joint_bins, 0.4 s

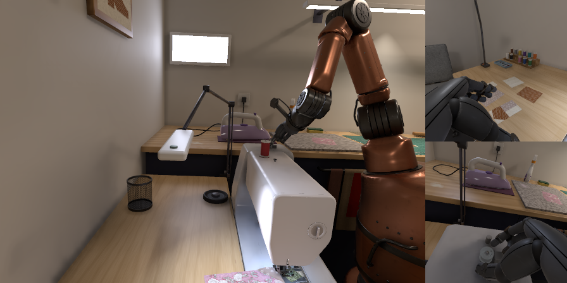R joints -9 10 -28 138 111 -70 25, 241 -432 988, 22 -54 -82, -93 -37 -1, 19, tips 13 17 105, 13 62 106, 5 37 61, -8 34 54. L joints -3 35 5 132 8 -46 29, 516 54 954, 41 -61 -68, -87 -48 -9, 81, tips 13 10 103, 18 -89 104, 3 -89 105, -11 -90 102. Torso joints 98. Camera 972 -2 1171, -70 -68 -22, -70 71 4

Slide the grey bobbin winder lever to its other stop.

123 121 131 140 130 124 136 60 128 128 128 128 128 128 128 128 128 128 128 128 128 128 128 128 128 128 128 255 128 128 128 128 128 128 128 128 128 128 128 128 128
